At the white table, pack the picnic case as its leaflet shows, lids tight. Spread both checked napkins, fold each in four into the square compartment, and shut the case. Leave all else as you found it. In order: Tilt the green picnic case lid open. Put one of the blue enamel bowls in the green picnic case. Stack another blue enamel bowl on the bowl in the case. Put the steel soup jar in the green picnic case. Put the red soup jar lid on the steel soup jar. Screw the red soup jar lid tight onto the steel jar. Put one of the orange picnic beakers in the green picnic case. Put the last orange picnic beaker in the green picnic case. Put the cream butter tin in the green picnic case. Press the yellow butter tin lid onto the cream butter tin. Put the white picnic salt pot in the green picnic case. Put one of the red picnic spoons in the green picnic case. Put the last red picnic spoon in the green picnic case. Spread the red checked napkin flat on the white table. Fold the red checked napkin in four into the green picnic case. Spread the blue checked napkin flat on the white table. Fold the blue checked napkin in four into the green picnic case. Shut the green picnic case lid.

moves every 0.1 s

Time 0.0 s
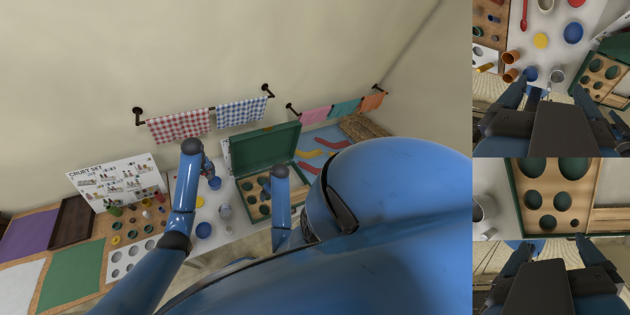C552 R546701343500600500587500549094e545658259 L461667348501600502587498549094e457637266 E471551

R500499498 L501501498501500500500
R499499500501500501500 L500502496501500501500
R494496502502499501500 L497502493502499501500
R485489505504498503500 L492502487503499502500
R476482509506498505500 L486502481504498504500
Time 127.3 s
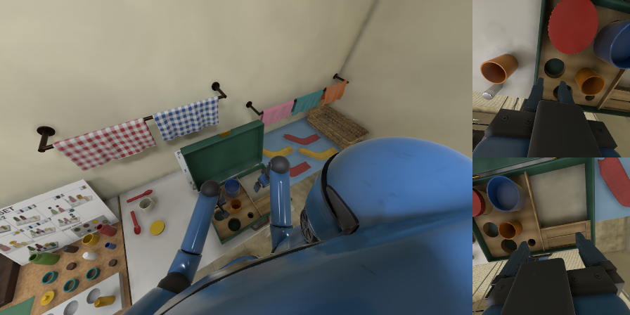C552 R537684349492599515587500549094e545658261 L476702324501600500587499550031e459652240 E471551

L501501498500500500495
hold
L501501499500500500495
hold
L501500499500500501495
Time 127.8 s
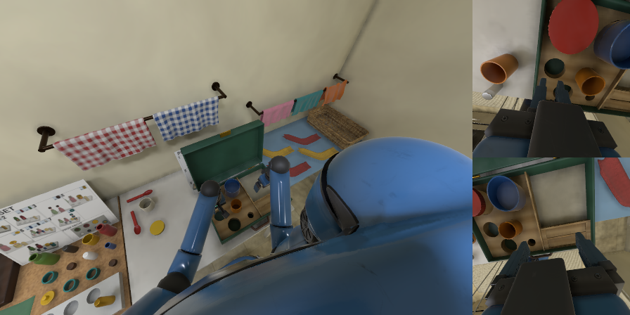C552 R537684349492599515587500549094e545658261 L476703324501600500587499550021e459652240 E471551

hold
L502501498500500500495
hold
L501501498500500500497
hold
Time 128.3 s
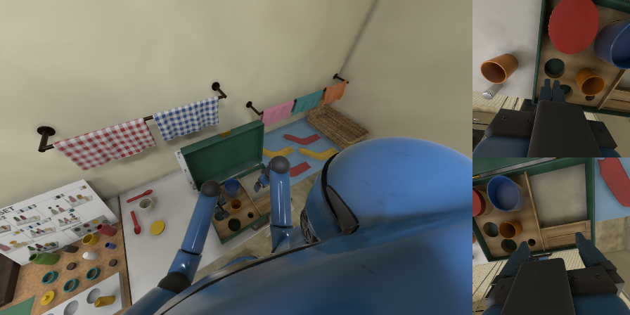C552 R537684349492599515587500549094e545658261 L476703324501600500587499550007e459652241 E471551

L501500499501500500497
hold
L500501498500500500540
L498501495500500500540
L493501492500500501540
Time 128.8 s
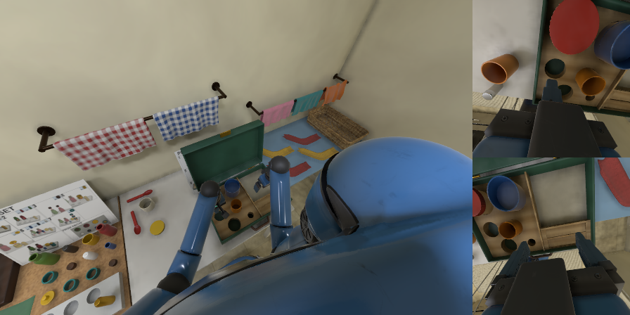C552 R537684349492599515587500549094e545658261 L476703323501600500587499550000e459652240 E471551

L486501487500501501540
L479502482500501500540
L474504478500500500540
L471505476500500501540
L471505475499500501537
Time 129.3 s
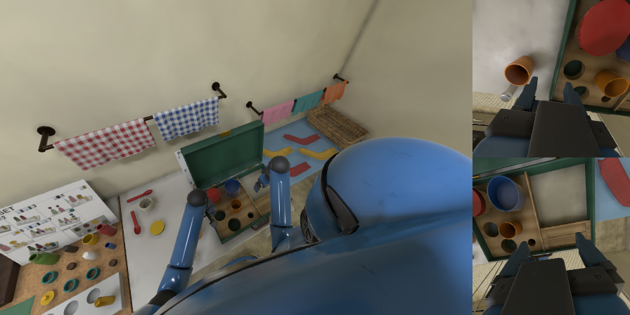C552 R537684349492599515587500549094e545658261 L463704314501600501587499549061e454656229 E471551

L472506475499500501523
L474507477
L478509480
L485513486
L492514492
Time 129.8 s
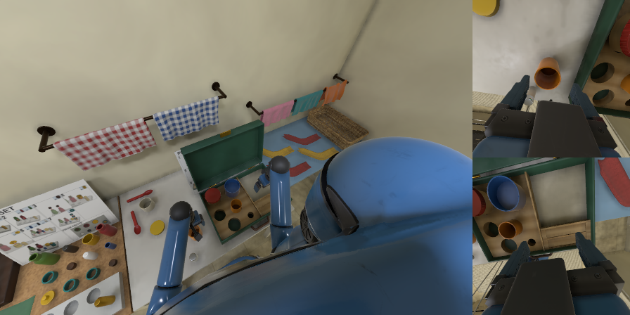C552 R537684349492599515587500549094e545658261 L449708303500600500587500549084e451658218 E471551

L497512496
L500508498
L501504499
L501502499
hold
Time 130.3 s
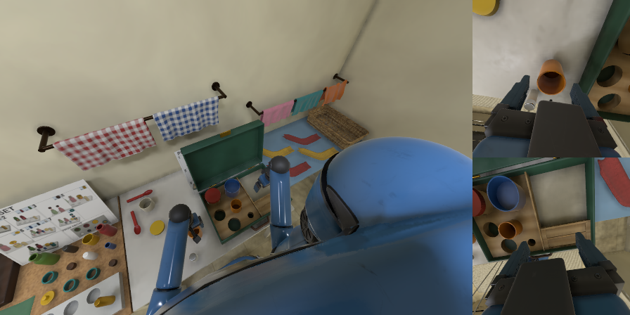C552 R537684349492599515587500549094e545658261 L448711302500600500587500549084e451658217 E471551

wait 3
L502500499
L503500499
hold
hold
L501502499
